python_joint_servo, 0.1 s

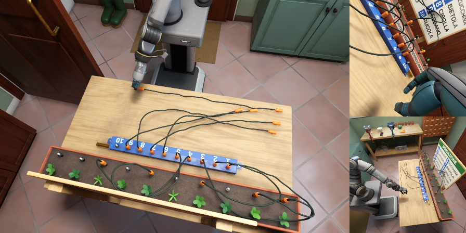R joints -63 28 -64 131 -11 -4 21, 479 -36 119, 7 -32 -95, 99 -6 9, 12, tips 13 22 105, 13 57 105, 5 37 62. Torso joints 578. Base. Camera 930 255 892, -40 -12 -91, -21 98 -4
arm.servo_j([-1.106, 0.489, -1.118, 2.294, -0.201, -0.078, 0.368])
arm.gripper.move(0.012)
arm.move_thumb(0.013, 0.022, 0.105)
arm.move_index(0.013, 0.057, 0.105)
arm.move_middle(0.005, 0.037, 0.062)
torso.move(0.578)
base.move(0.000, 0.000, 0.000)

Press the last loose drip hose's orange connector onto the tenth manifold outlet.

arm.servo_j([-1.321, 0.743, -1.194, 2.396, -0.115, -0.124, 0.396])
arm.gripper.move(0.013)
arm.move_index(0.013, 0.058, 0.105)
arm.move_middle(0.005, 0.036, 0.062)
